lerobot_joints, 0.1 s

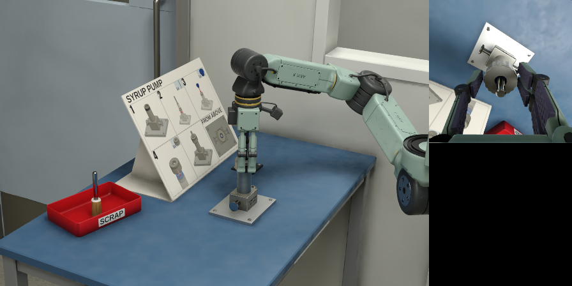R joints 54 106 -69 105 -69 106 -154, 670 9 135, 0 0 -100, -51 86 0, 57. Torso joints 564. Camera -19 1483 852, 43 -82 -38, -88 -47 2
{"j1.pos": 54.2, "j2.pos": 105.5, "j3.pos": -68.8, "j4.pos": 104.8, "j5.pos": -68.6, "j6.pos": 105.6, "j7.pos": -153.9, "grip.pos": 48, "t1.pos": 564.2}

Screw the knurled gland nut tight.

{"j1.pos": 53.8, "j2.pos": 104.7, "j3.pos": -68.2, "j4.pos": 105.0, "j5.pos": -69.4, "j6.pos": 106.5, "j7.pos": -164.7, "grip.pos": 48, "t1.pos": 565.3}
